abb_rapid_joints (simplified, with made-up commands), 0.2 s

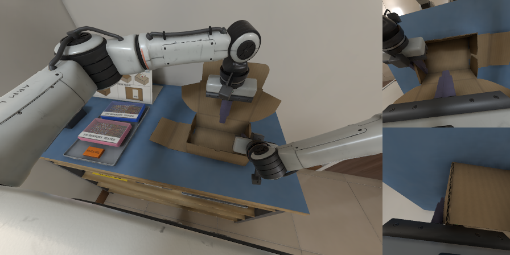R joints 104 24 -138 125 -156 74 -50, 510 -147 28, 77 -5 -64, 6 100 0, 13. L joints 95 7 -88 80 89 -90 70, 494 -31 133, 12 -4 -99, 5 100 -3, 0. Torso joints 315. Base. Head 12 50. Camera 144 16 479, 63 13 -77, 21 -98 0
T_ROB_R: MoveAbsJ [104.1,24.3,-137.9,124.8,-155.9,73.5,-49.5], v10, fine, tool0;
T_ROB_R: g_MoveTo 13.1;
T_ROB_L: MoveAbsJ [95.1,7.1,-87.5,80.0,88.7,-89.9,70.3], v10, fine, tool0;
T_ROB_L: g_MoveTo 0.0;
Set_torso [314.5];
Set_base [0.0,0.0,0.0];
Set_head [12.0,50.1];

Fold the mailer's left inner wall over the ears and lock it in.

T_ROB_R: MoveAbsJ [102.6,23.4,-138.3,124.1,-157.5,75.3,-48.2], v30, fine, tool0;
T_ROB_L: MoveAbsJ [93.6,16.6,-85.7,86.3,90.1,-89.9,67.1], v300, fine, tool0;
